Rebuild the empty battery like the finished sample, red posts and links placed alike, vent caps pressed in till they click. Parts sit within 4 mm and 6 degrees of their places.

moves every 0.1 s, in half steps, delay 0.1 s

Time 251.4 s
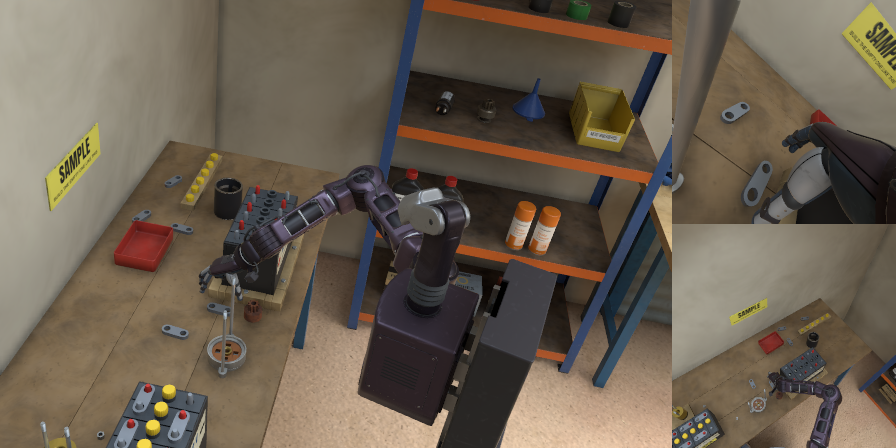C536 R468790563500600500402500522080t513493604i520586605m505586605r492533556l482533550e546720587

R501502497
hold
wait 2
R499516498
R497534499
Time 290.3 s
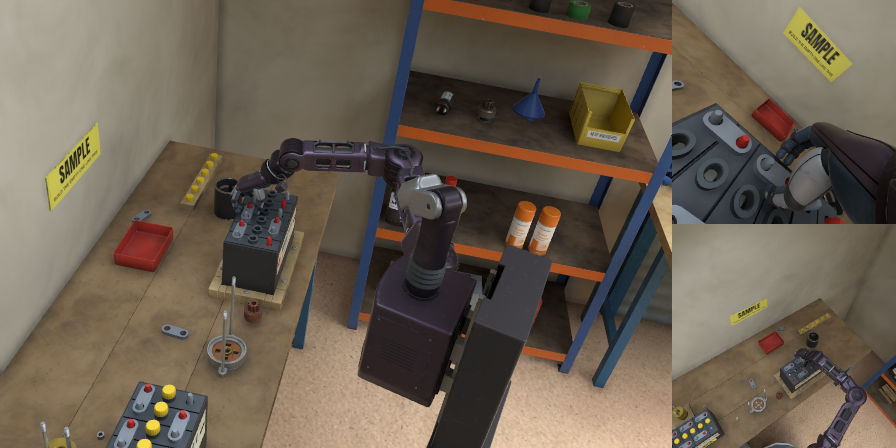C536 R477759610500600500401500514033t513517604i520562605m505562605r492535553l482533548e567712602

R495448494500496500500t500495500i500505500m500505500r500500502l500500501
R484440485500486500500l500500501
R463446469500476500500
R440466447502468499500r500499501e439480482
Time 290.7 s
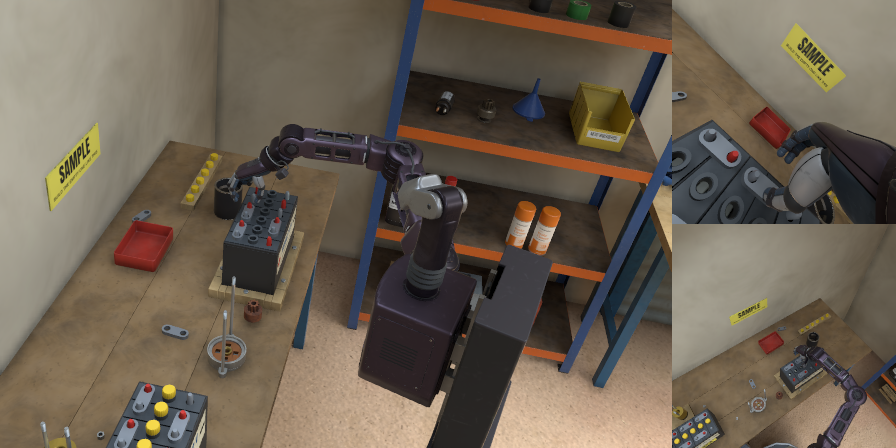C536 R475749608499600500400499509040t513513604i520566605m505566605r492535555l482533550e566709602

R425492425502464499500e424488478
R422510415500462500500e420500476
R429522410498462501500e425514476
R436530406500462500500e427516472
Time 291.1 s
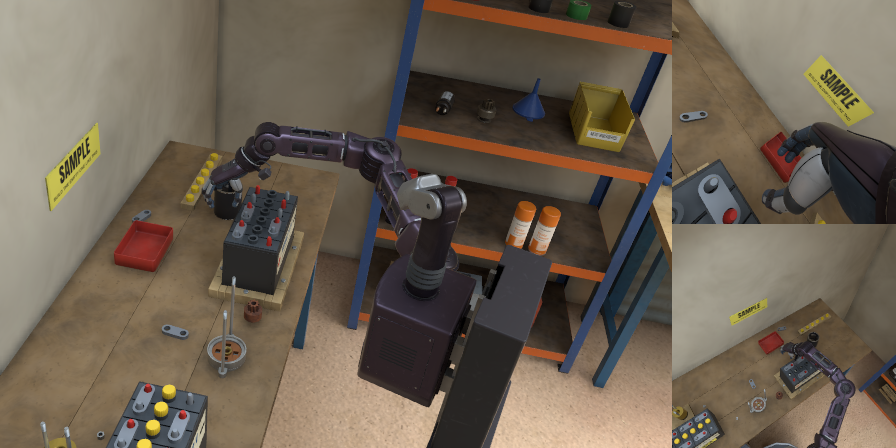C536 R461748594500600500401500484042t513512604i520566605m505567605r492534556l482533550e552706598

R443534403500462500500e433516470
R452536399501462502500
R461540397501464502500
R468544398500464500500
